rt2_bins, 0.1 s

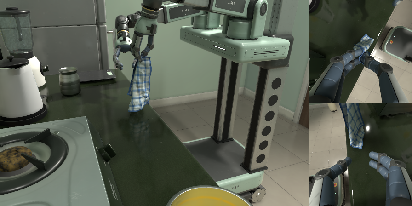R 585 82 143, 11 75 -66, 99 -14 0, 40, tips 0 -29 145, 12 28 147, -12 28 147. L 587 289 233, 17 -20 -96, -92 -38 -8, 0, tips 0 7 147, 12 -4 148, -12 -5 148. Camera 861 1181 462, -32 -86 -41, -94 35 0

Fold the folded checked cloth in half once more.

0 123 130 129 135 127 126 174 128 128 128 128 128 128 128 128 128 126 129 136 126 122 116 255 128 128 128 128 128 128 128 128 128
